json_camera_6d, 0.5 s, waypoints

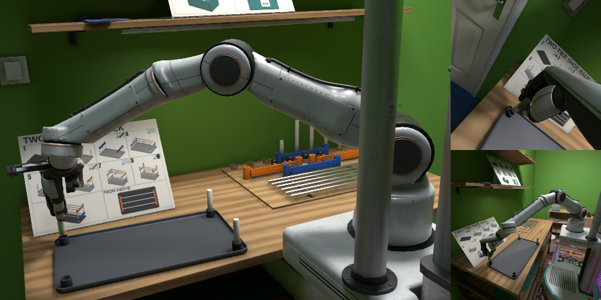R -442 162 1242, -2 89 45, -45 -41 79, 6, tips 22 51 177, 34 79 178, 9 77 178, -14 61 79, -31 59 72. Base. Camera 602, -4 -96 -29
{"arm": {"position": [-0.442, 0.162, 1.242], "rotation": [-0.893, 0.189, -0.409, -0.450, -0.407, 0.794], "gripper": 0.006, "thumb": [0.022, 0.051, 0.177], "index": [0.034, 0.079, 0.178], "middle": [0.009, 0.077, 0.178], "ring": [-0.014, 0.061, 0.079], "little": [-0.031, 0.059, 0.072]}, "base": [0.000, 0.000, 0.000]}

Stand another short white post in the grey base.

{"arm": {"position": [-0.441, 0.181, 1.247], "rotation": [-0.892, 0.198, -0.406, -0.452, -0.405, 0.795], "gripper": 0.000, "thumb": [0.022, 0.062, 0.174], "index": [0.032, 0.074, 0.176], "middle": [0.009, 0.072, 0.177], "ring": [-0.014, 0.060, 0.080], "little": [-0.030, 0.059, 0.072]}, "base": [0.000, 0.000, 0.000]}
